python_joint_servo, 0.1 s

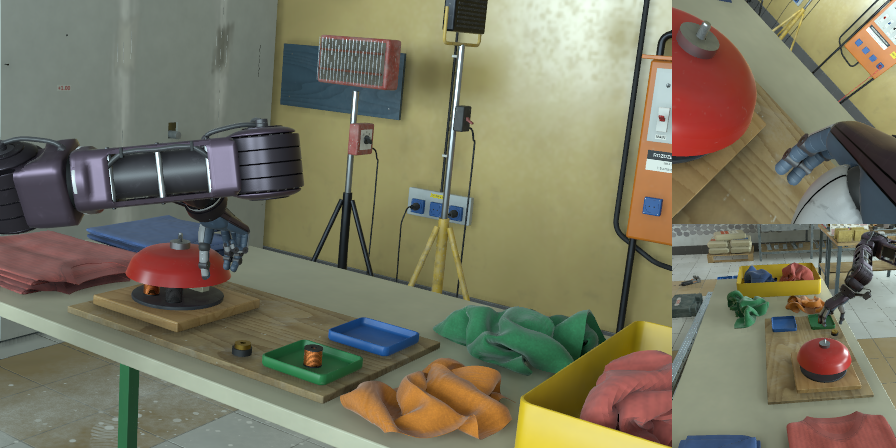R joints 110 59 -114 129 56 -66 77, 468 -171 127, 2 0 -100, 100 5 2, 52, tips 13 7 105, 20 72 105, 5 72 105, -9 34 55, -18 33 50. Torso joints 569. Base. Camera -644 -1062 505, 84 51 -20, 53 -84 7
arm.servo_j([1.921, 1.026, -1.983, 2.257, 0.979, -1.157, 1.343])
arm.gripper.move(0.052)
arm.move_thumb(0.013, 0.007, 0.105)
arm.move_index(0.020, 0.072, 0.105)
arm.move_middle(0.005, 0.072, 0.105)
arm.move_ring(-0.009, 0.034, 0.055)
arm.move_little(-0.018, 0.033, 0.050)
torso.move(0.569)
base.move(0.000, 0.000, 0.000)

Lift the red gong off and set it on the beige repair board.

arm.servo_j([1.929, 0.831, -1.941, 2.163, 1.037, -1.216, 1.455])
arm.gripper.move(0.048)
arm.move_thumb(0.013, 0.010, 0.105)
arm.move_index(0.020, 0.071, 0.105)
arm.move_middle(0.005, 0.071, 0.105)
torso.move(0.568)
